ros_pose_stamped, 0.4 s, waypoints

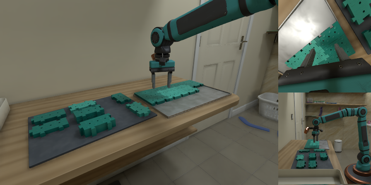R 693 28 81, 0 -1 -100, 47 88 -1, 65. Camera 177 508 316, 77 -52 -36, -57 -82 -2
pose: {position: {x: 0.6927, y: 0.0281, z: 0.0812}, orientation: {x: -0.242, y: -0.970, z: 0.004, w: 0.000}}
gripper: {position: 0.0646}

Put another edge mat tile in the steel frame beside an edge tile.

pose: {position: {x: 0.7086, y: 0.1643, z: 0.0805}, orientation: {x: 0.154, y: -0.988, z: 0.001, w: 0.000}}
